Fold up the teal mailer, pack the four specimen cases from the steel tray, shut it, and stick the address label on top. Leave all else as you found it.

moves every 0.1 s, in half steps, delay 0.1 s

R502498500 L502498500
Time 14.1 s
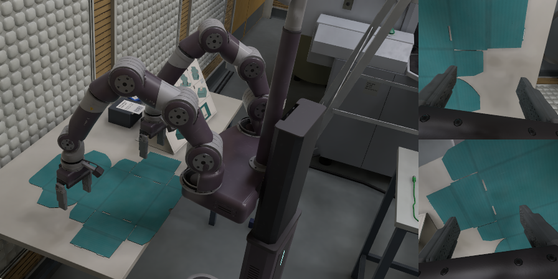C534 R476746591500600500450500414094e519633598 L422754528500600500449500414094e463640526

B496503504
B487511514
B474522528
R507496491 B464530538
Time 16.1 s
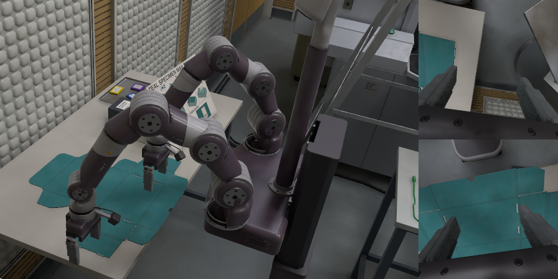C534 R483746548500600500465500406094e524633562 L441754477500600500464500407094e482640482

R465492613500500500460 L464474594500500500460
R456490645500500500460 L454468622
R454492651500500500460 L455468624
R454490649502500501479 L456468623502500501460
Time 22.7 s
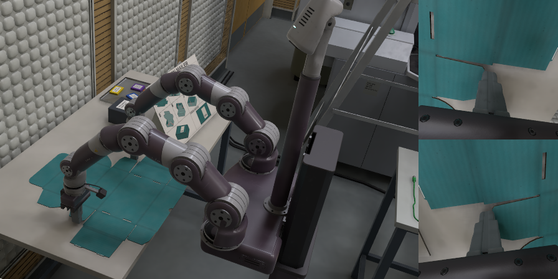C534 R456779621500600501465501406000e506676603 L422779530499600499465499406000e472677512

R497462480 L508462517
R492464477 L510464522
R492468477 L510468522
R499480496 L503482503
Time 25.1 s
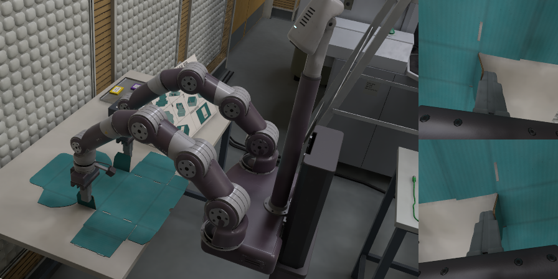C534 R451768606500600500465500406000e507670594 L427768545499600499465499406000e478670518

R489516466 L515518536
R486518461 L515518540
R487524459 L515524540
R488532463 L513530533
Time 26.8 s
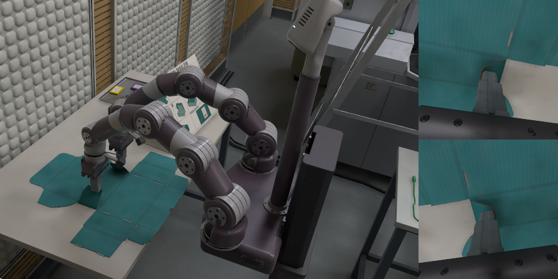C534 R448764594500600500465500406000e505670587 L433764556499600500465500406000e482671525

R607474541500500500500 L554472399
R622496546 L563496385
R624500547 L565500384
R625504551 L563502383
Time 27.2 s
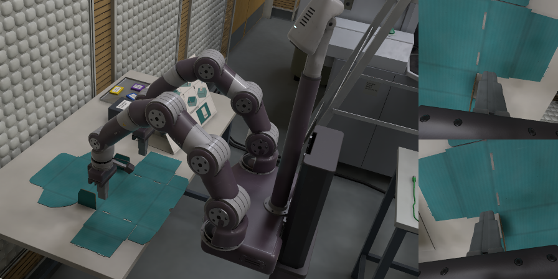C534 R469759603499600500465499406000e519656590 L443759536499600500465500406000e490657513

R622508554 L557508381
R610520567e533488516 L540520378e504480445
R595532582e528502546 L520532375
R586540592e519514558 L505540374
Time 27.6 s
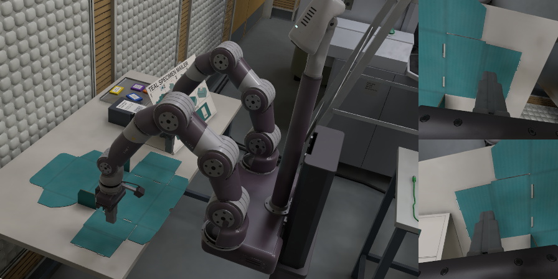C534 R490761613499600500465499406000e531649596 L453761514499600501465500406000e496650501

R579540588e516518559 L503540382
R552524557e510514538 L503524424
R524508524e502506513 L505508468
R507500504e498502501
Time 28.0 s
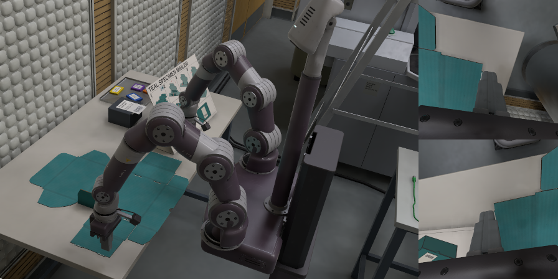C534 R504768630499600499465499406000e535652606 L453768492500600501465500406000e491652490

hold
hold
hold
R502500501
R501500502 L500500500
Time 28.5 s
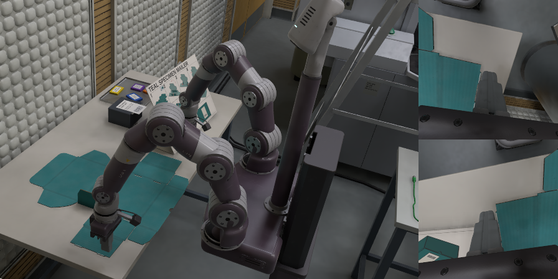C534 R505768630500600500465500406000e535652607 L453768492500600500465500406000e491652490

hold
hold
hold
hold
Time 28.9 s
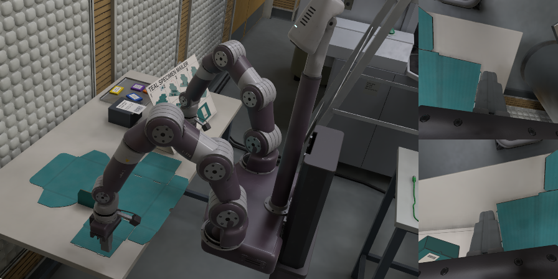C534 R505769630500600500465500406000e535652607 L453768492500600500465500406000e491652490

R502540499 L503538497
R502578499 L503574497
R501572498 L501568498501500498500
R500538500 L500536500
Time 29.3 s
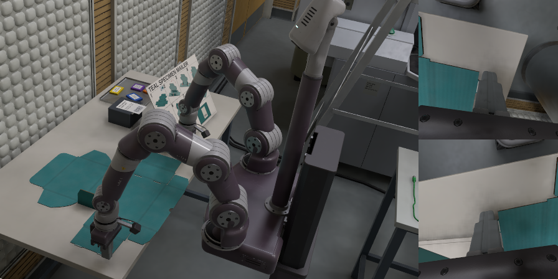C534 R505779630500600500465500406000e531657610 L453778492500600500465500406000e486657490

R504516499 L504516499
R507510498 L507510498
R502506499 L502506499
hold
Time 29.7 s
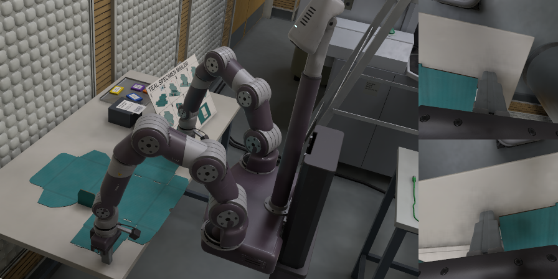C534 R505782630499600500465500406000e528661612 L453782492500600500465500406000e483661490

hold
R502504499 L500500500
R503502497 L499498502
R500502487 L504498509
R497500480 L508498517
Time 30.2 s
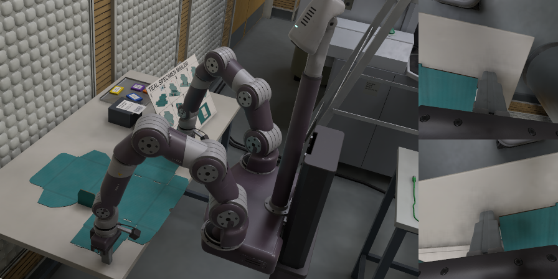C534 R505782630500600500465500406000e528661612 L453782492500600500465500406000e483661490

R497500482
L503498503
hold
hold
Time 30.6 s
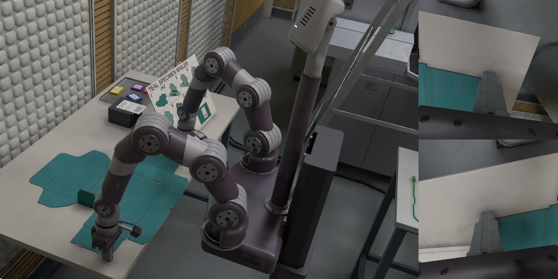C534 R504782628500600501465501406000e528661611 L453781494500600499466499406000e483661492

R500492494 L503490503
R499480496 L503478505
R498464493 L506462508
R497452489 L507452510
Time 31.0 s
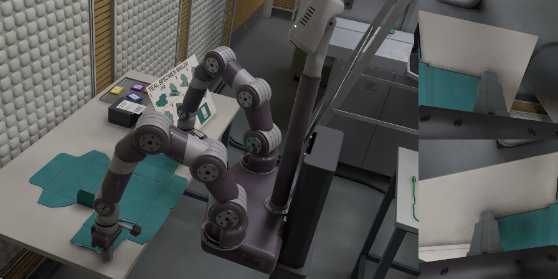C534 R504780628500600501465501406000e528659610 L453780494500600499466499406000e484659492

R495446482 L510448515
R495446476 L510446522
R490448470 L512448529
R490452464 L513452533
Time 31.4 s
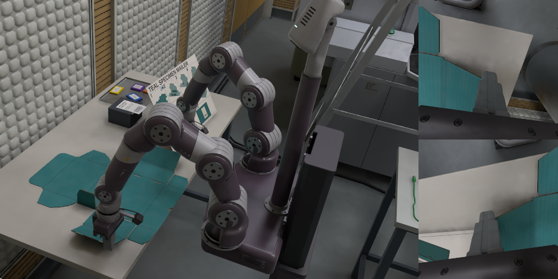C534 R503771626500600501465501406000e533653605 L454771496500600499466499406000e491652493

R488466463 L515466536
R489482466 L515480534
R493492475 L510492522
R501496484 L509494511
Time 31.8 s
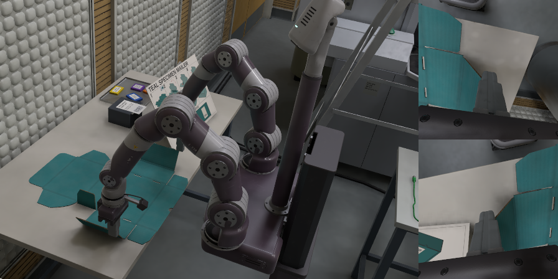C534 R500763619500600501465501406000e535648599 L457762503500600499466499406000e497648496

R519492478 L528490504
R536492463 L551492504
R535528446 L561528518
R522564440 L556564531
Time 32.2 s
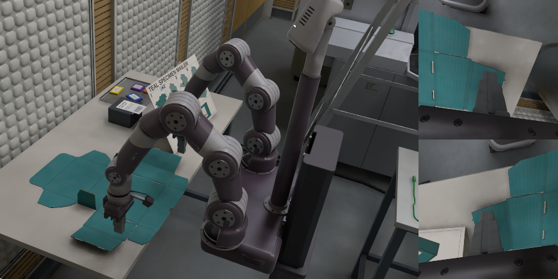C534 R503762614500600500465500406000e538646596 L462761505500600500465500406000e501646496

R507556460 L532556526
hold
hold
L504498499
